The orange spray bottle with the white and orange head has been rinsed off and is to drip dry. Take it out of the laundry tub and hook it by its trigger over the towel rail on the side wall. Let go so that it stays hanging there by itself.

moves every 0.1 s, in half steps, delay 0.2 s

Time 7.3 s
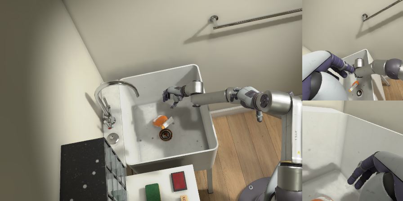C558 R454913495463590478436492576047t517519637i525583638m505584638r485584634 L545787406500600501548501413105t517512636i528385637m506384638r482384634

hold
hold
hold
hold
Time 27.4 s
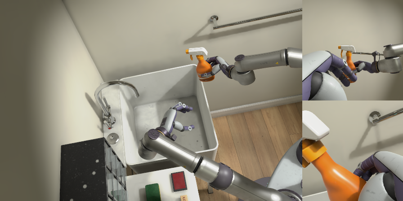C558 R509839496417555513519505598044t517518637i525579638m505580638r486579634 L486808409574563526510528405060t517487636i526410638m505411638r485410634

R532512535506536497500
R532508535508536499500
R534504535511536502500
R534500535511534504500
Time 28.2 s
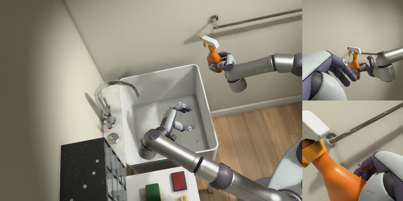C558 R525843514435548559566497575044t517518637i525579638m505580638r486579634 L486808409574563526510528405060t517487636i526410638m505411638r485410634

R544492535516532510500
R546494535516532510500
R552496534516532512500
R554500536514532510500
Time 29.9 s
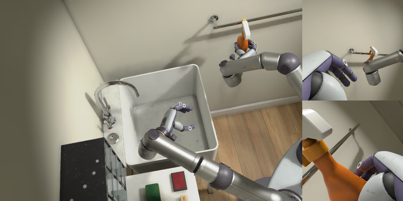C558 R562843536486517597599498514044t517518637i525579638m506580638r486579634 L486808409574563526510528405060t517487636i526410638m506411638r485410634

R495492554
R494492550500498500500
R495496541
R495500531
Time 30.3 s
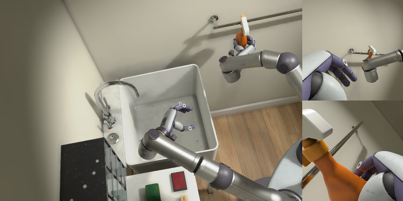C558 R561842546485517597599498515044t517518637i525579638m506580638r486579634 L486808409574563526510528405060t517487636i526410638m505411638r485410634

R496504523
R499508518
R498512512
R499514508498500500500
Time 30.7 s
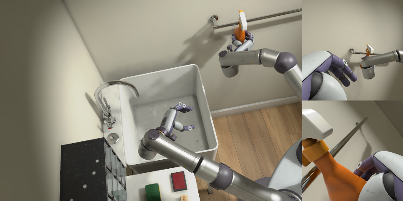C558 R560843551485517597599498515044t517518637i525579638m506580638r486579634 L486808409574563526510528405060t517487636i526410638m506411638r485410634

R498516502496500499500
R500518502494500499500
R500520500494500499500
R502518500494500499500
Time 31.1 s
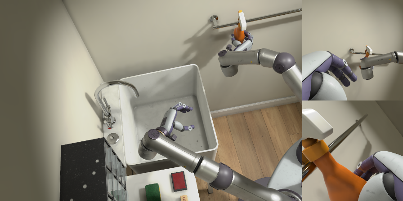C558 R560847553485519597599498516044t517518637i525579638m506580638r486579634 L486808409574563526510528405060t517487636i526410638m506411638r485410634

R500514500
R500510502
hold
hold
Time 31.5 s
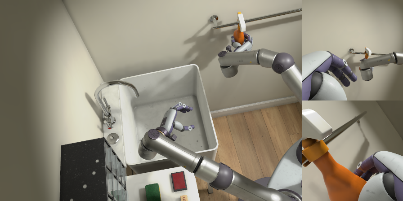C558 R560851553485522596599498516044t517518637i525579638m506580638r486579634 L486808409574563526510528405060t517487636i526410638m505411638r485410634

hold
R500500498t501513498i500493499m500496499r500498499
Rt500499500i500499500m500501500r500501500
R500500498i500501500
Rt500499500i500502500m500502500r500502500
Rt500499500i500502500m500502500r500503500
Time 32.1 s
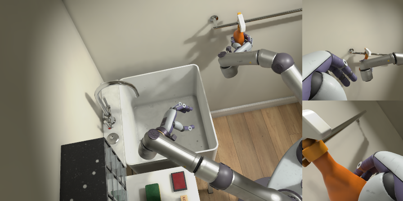C558 R560851553485522596599498516047t516517637i525580638m506581638r486580634 L486808409574563526510528405060t517487636i526410638m506411638r485410634

Rt501498500i500503500m500503500r500503500
Rt500493500i501510500m500509500r499510500
R500500498t500489500i501514500m500514500r499514500
R502500486t500485500i502517500m500517500r499516500
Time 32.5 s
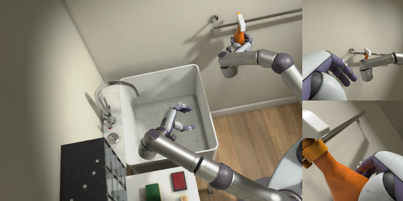C558 R560851553485522596599498516051t517515637i525583638m506583638r485583634 L486808409574563526510528405060t517487636i526410638m505411638r485410634

R505500469t500483500i502517500m500518500r498517500
R509500442t500483499i502518500m500518500r498518500
R511500421t500488499i501511500m500515500r499512500
R511498407r499509500
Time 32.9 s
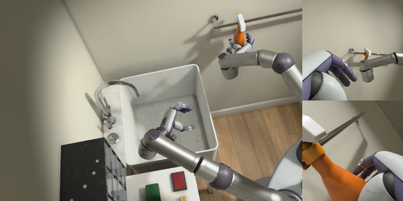C558 R561851548485523596599498516090t516497637i527603639m506604638r484603634 L486808409574563526510528405060t517487636i526410638m506411638r485410634

R513500407i500504499r500505500
R512498415t500499500
R509500434
R506500463
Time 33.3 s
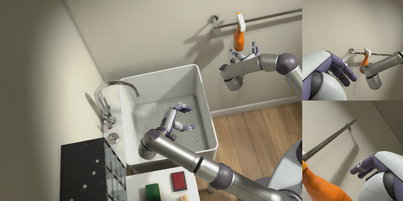C558 R563851528485523596599498516106t516488636i528613638m505616638r482615634 L486808409574562526510528404060t517487636i526410638m506411638r485410634

hold
hold
hold
hold
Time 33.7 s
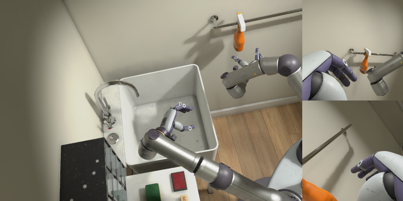C558 R564851522485523596599498516106t516487636i528615637m505616638r482616634 L486808409574562526510528405060t517487636i526410638m505411638r485410634

hold
hold
hold
hold
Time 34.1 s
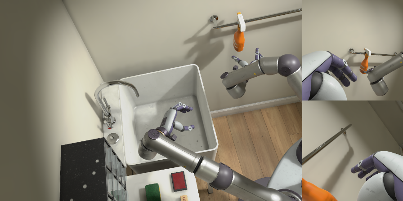C558 R564851522485523596599498516106t516487636i528615637m506616638r482616634 L486808409574563526510528405060t517487636i526410638m506411638r485410634

hold
hold
hold
hold
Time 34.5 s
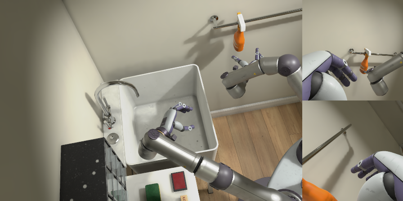C558 R564851522485523596599498516106t516487636i528615637m505616638r482616634 L486808409574563526510528405060t517487636i526410638m506411638r485410634

done
